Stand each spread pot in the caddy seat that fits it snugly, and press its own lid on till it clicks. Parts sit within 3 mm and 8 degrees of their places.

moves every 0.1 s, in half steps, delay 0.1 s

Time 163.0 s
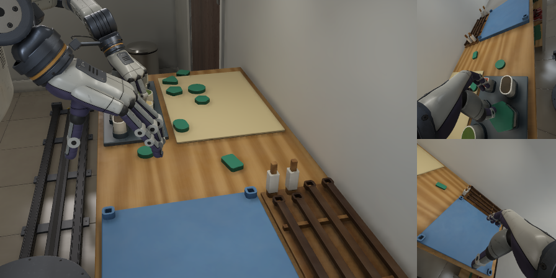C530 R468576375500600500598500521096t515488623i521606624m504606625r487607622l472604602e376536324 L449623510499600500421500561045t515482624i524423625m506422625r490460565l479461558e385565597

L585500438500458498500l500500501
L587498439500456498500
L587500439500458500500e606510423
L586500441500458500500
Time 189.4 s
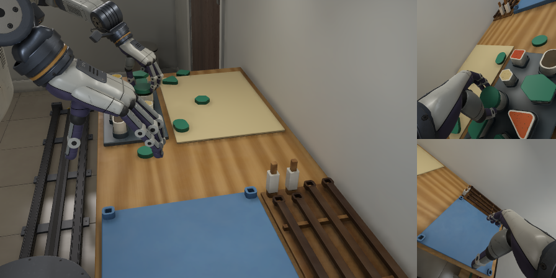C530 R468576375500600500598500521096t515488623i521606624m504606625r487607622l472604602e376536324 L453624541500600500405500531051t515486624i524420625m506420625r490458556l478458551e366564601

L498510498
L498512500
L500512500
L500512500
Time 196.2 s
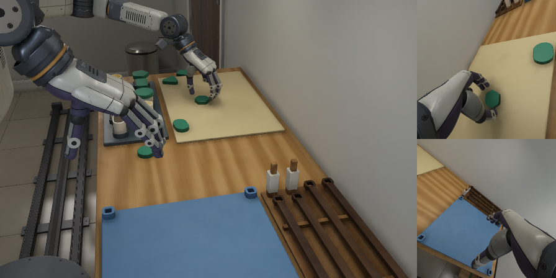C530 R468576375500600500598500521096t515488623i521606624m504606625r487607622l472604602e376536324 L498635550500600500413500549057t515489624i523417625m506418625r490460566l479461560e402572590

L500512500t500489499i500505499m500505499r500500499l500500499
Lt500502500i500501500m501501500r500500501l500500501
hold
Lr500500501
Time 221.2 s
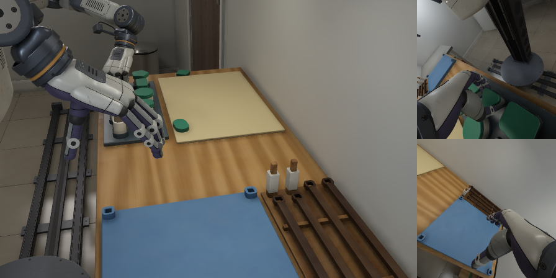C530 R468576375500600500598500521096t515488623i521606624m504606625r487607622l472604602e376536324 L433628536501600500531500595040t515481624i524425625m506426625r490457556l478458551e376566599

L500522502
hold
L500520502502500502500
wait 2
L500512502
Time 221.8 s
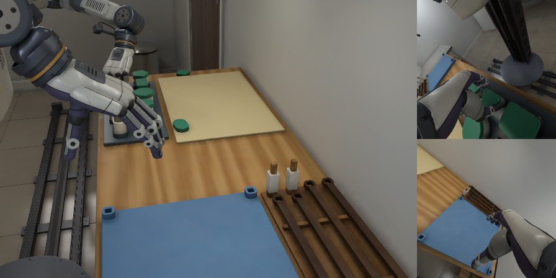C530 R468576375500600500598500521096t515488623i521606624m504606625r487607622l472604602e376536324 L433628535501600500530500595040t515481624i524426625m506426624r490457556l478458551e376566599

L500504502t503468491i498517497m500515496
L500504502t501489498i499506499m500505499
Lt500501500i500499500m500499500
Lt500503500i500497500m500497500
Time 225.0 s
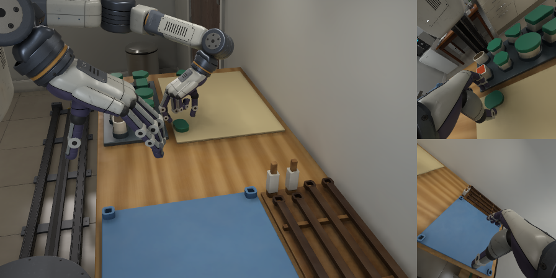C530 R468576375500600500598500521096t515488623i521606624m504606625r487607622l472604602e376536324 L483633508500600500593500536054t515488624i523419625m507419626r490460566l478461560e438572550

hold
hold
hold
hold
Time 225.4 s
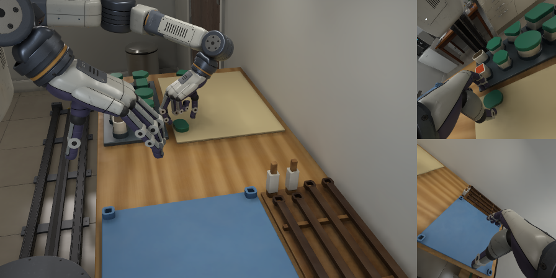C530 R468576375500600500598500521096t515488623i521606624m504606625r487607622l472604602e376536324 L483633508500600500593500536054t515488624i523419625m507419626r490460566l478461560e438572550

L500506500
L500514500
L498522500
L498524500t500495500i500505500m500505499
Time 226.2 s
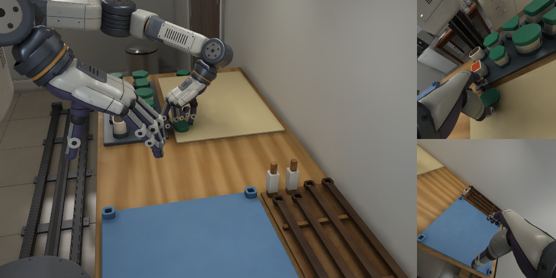C530 R468576375500600500598500521096t515488623i521606624m504606625r487607622l472604602e376536324 L483638508500600500593500536041t515480624i523424625m506424625r490460566l479461559e438574549

Li500499500m500499500
Lt499505501r500500501
hold
Lt500501500l500501500
hold
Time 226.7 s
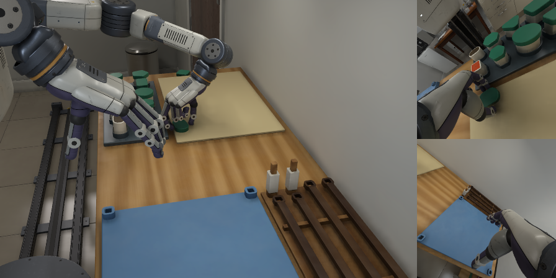C530 R468576375500600500598500521096t515488623i521606624m504606625r487607622l472604602e376536324 L483638508500600500593500536045t515483624i523423625m507423625r490460566l478461560e438574549

hold
Lt500495500i500504500m500505500
hold
Lt500495500i500504500m500505500
Lt500499500i500504500m500505500
Li500499500m500501500
Lt501484497i499506499m500506498r500500498l501499499
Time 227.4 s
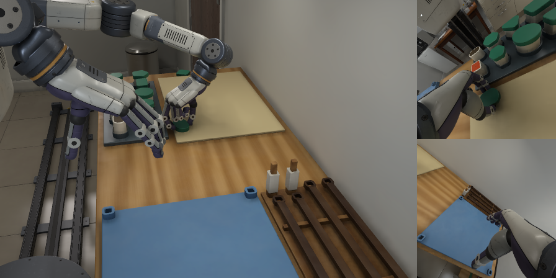C530 R468576375500600500598500521096t515488623i521606624m504606625r487607622l472604602e376536324 L483638508500600500593500536038t515481625i524428625m507429626r490460566l478461560e438574549

Lt503467490i499513497m499513495r500500497l501500497
Lt504459483i498520494m499519492r500500497
L500494500t504461484i498520494m499520492r500500497l501500497
L500482500t504461484i498522494m499522492r500500497
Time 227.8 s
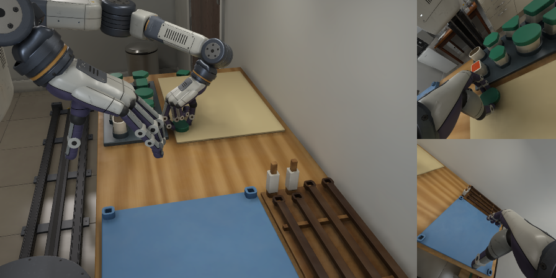C530 R468576375500600500598500521096t515488623i521606624m504606625r487607622l472604602e376536324 L483638508500600500593500536033t515476624i523428625m506428625r490460563l479461557e438574549

L494458499r500500497l501499498
L482434496r500500497l500500498
L457424491500502500500e485464544
L426434484500508502500t504460483r500499497l500500498e476464554
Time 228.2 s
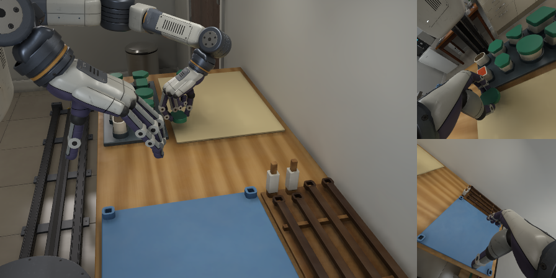C530 R468576375500600500598500521096t515488623i521606624m504606625r487607622l472604602e376536324 L480629508500600500593500536033t515477624i524428625m506429625r490460560l479460554e438571552

L402456481500512502500
L390476479500512502500
L387492476500514500500r500499498l500499499e470502545
L389502476500514502500e474500537
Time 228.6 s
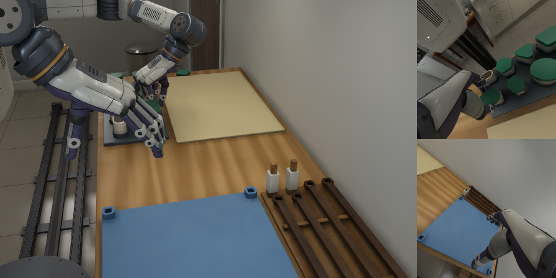C530 R468576375500600500598500521096t515488623i521606624m504606625r487607622l472604602e376536324 L461621503500600501596499529033t515477624i524428625m506429625r490459558l479460552e432566563

L402508479498512502500
L423512486m499521491r499499499l500499499
L451514490
L475514495500502502500
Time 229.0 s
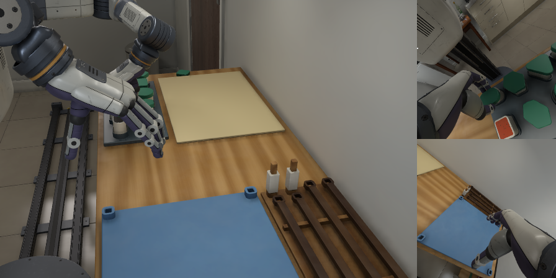C530 R468576375500600500598500521096t515488623i521606624m504606625r487607622l472604602e376536324 L443622499501600500598499522033t515477624i524428625m506429625r490458556l478459551e427568570

L492512498
hold
hold
hold
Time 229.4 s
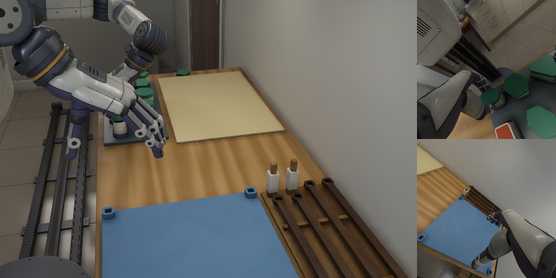C530 R468576375500600500598500521096t515488623i521606624m504606625r487607622l472604602e376536324 L442624499500600500598500521033t515477624i524428625m505429625r490458556l478459551e427569569

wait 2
L498502498
L497506495500502500500
L499508496
L500512498500502500500
L500514500
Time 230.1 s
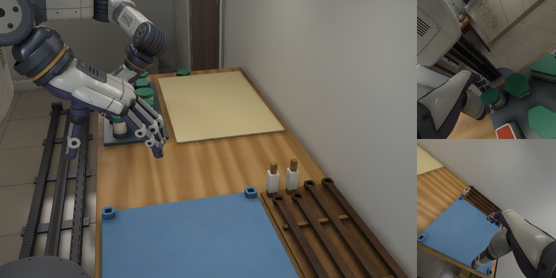C530 R468576375500600500598500521096t515488623i521606624m504606625r487607622l472604602e376536324 L441625499500600500598500520033t515477624i524428625m505429625r490458556l478459551e427570569

L500514500
L500514500
L500516500
L500514500
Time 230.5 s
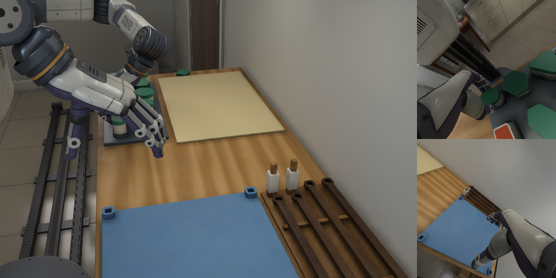C530 R468576375500600500598500521096t515488623i521606624m504606625r487607622l472604602e376536324 L441628499500600500598500520033t515477624i524429625m505429625r490458556l478459551e427571569

L500518500
L500520502
L500520500
L500520500
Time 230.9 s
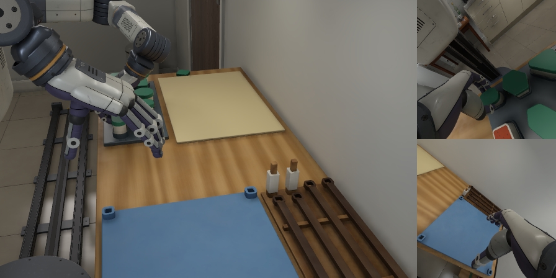C530 R468576375500600500598500521096t515488623i521606624m504606625r487607622l472604602e376536324 L441628499500600500598500520033t515477624i524429625m505430624r490458556l478459551e427571569

L502520500
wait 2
L502512500
L502504502t503468489i498515496m500515495r500499500
L500504500t501489498i499505499m500505499
L500504500t500501500i500499500m500499500r500501500
Lt500503500i500497500m500497500r500501500
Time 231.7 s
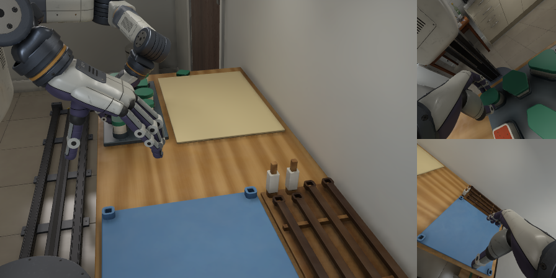C530 R468576375500600500598500521096t515488623i521606624m504606625r487607622l472604602e376536324 L441628499500600500598500520035t515478624i523428625m506429625r490457556l478459551e427571569

Lt500504500i500495500m500496500
Lt500507500i500493500m500493500r500500503l500500503
Lt500505500i500496500m500496500r500501503l500501503
Lt500502500i500499500r500501507l501502506
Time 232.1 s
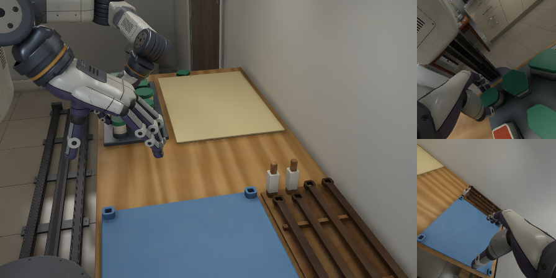C530 R468576375500600500598500521096t515488623i521606624m504606625r487607622l472604602e376536324 L441629499500600500598500520047t515484624i524422625m506423625r490459558l478459552e427572569

L500498500t500499500l501501504
L502488500m501500500r500500503l500500503e502486500
L501474504r500500502l500500502
L506460518r500500502
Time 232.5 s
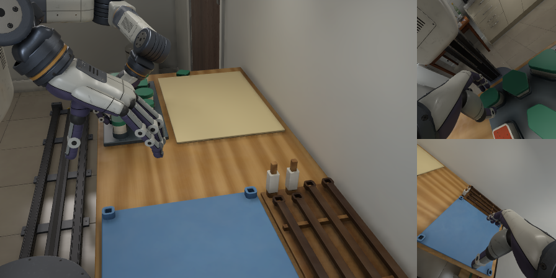C530 R468576375500600500598500521096t515488623i521606624m504606625r487607622l472604602e376536324 L441628499500600500598500520048t515485624i523422625m506422625r490460563l478460557e427571569

L511456533t500502500i500498500m500498500r500500502
L512470537500492500500r500500502l501500501
L513486535502482500500
L511496535502472500500
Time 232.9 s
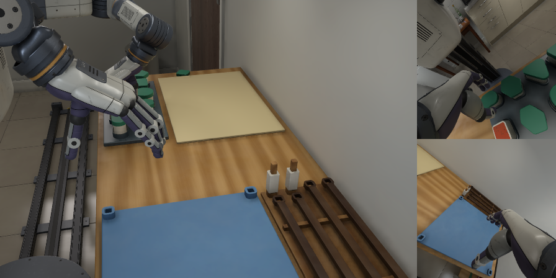C530 R468576375500600500598500521096t515488623i521606624m504606625r487607622l472604602e376536324 L443620504500600500598500522050t515486624i524421625m506421625r490460565l478460559e425567572

L512496537500466500500
L514498542500462500500
L515498544500460500500e462492535
L516500548500460500500
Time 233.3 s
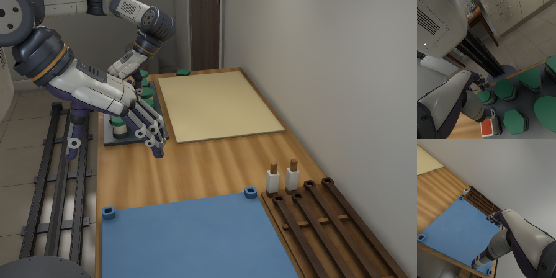C530 R468576375500600500598500521096t515488623i521606624m504606625r487607622l472604602e376536324 L446619512500600500589500545051t515486624i524420625m506420625r490460566l479460559e416566581

L518498551500460500500
L519500555500460500500
L520500559500460500500
L520502559500460500500
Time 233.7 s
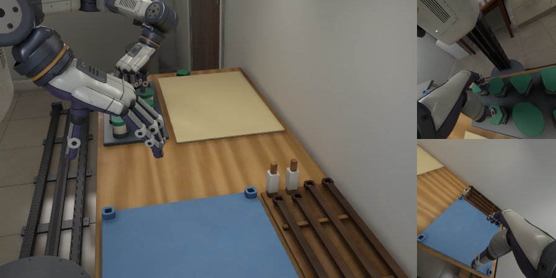C530 R468576375500600500598500521096t515488623i521606624m504606625r487607622l472604602e376536324 L449619521500600500575500566051t515486624i524420625m506420625r490460566l479460559e409566586

L520500559500460500500
L522500560500460498500e458492524
L522500560500462498500e456490523
L522500560500460500500
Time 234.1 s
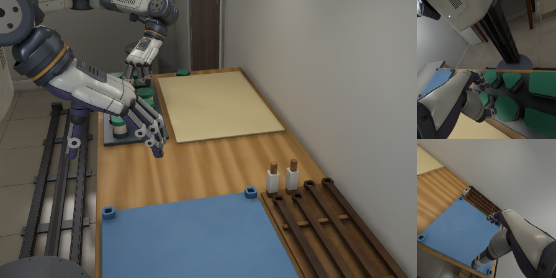C530 R468576375500600500598500521096t515488623i521606624m504606625r487607622l472604602e376536324 L453619533499600500554500584051t515486624i524420625m506420625r490460566l479460559e400565591

L520500559500460500500
L520500561500460500500
L520500561500462498500
L522500562500460500500
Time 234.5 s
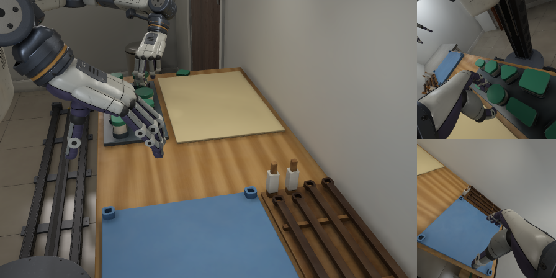C530 R468576375500600500598500521096t515488623i521606624m504606625r487607622l472604602e376536324 L458619547500600500526500597051t515486624i524420625m506420625r490460566l479460559e391565595

L522500560500460500500
L520500559500460500500
L520500559500460498500
L520500559502460500500e478490508
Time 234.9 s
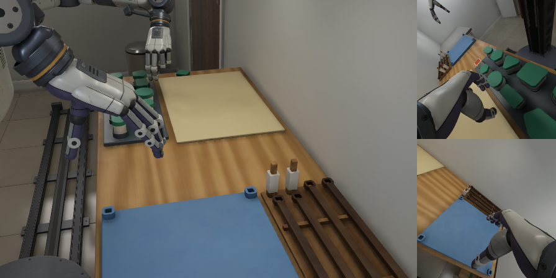C530 R468576375500600500598500521096t515488623i521606624m504606625r487607622l472604602e376536324 L461619558500600499502501600051t515486624i523420625m506420625r490460566l479460559e387565597

L522500562502460500500
L522500560500462500500
L520500559500460498500
L520500559500460498500
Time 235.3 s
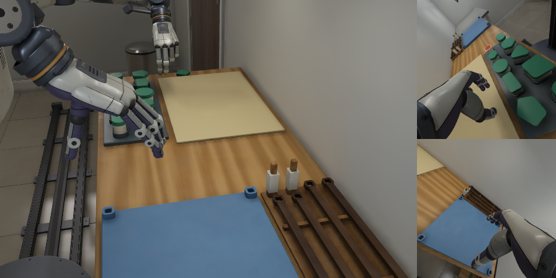C530 R468576375500600500598500521096t515488623i521606624m504606625r487607622l472604602e376536324 L466619571499600500471500596051t515486624i523420625m506420625r490460566l479460559e382564598

L520500559500460498500
L520502559500462500500
L520504559502460500500
L520506558502460500500
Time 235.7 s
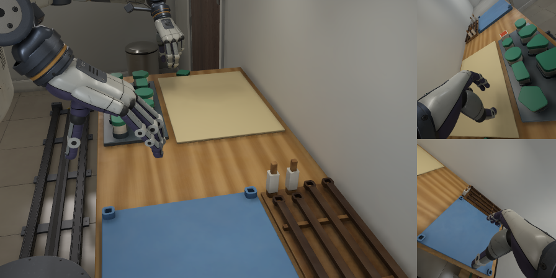C530 R468576375500600500598500521096t515488623i521606624m504606625r487607622l472604602e376536324 L469619582500600499449500586051t515486624i523420625m506420625r490460566l479460559e380564599

L519510555500460498500
L518516557500460498500
L520520558500460500500e500498500
L522528560500460500500
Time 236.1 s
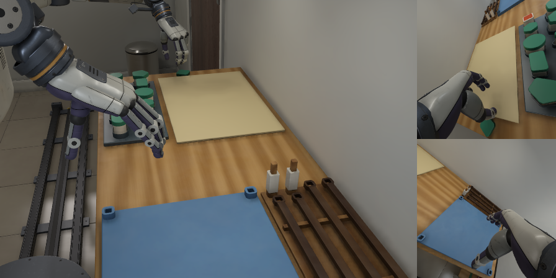C530 R468576375500600500598500521096t515488623i521606624m504606625r487607622l472604602e376536324 L474622595500600500425500566051t515486624i523420625m506420625r490460566l479460559e379564599

L523534564500460500500
L521544564502462500500
L520544558502464498500
L517542545502470498500
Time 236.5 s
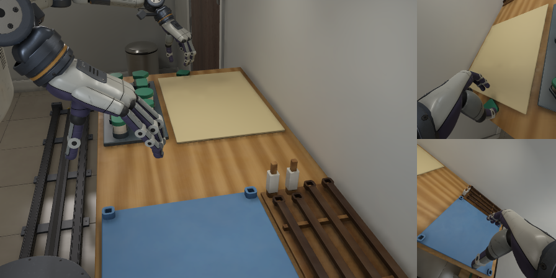C530 R468576375500600500598500521096t515488623i521606624m504606625r487607622l472604602e376536324 L478629607500600500410500544051t515486624i523420625m506420625r490460566l479460559e381566598

L511532533500478498500
L508520520500486500500
L503510513500492500500
hold
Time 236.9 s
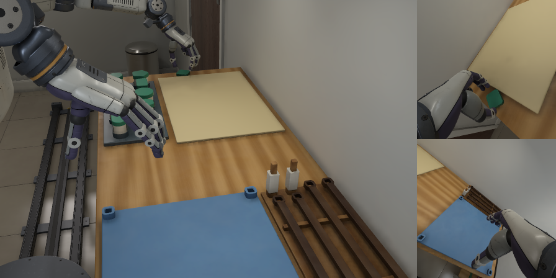C530 R468576375500600500598500521096t515488623i521606624m504606625r487607622l472604602e376536324 L480635613500600499405500531051t515486624i523420625m506420625r490460566l479460559e383568597

L500502502
hold
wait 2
L500508500
L500514500
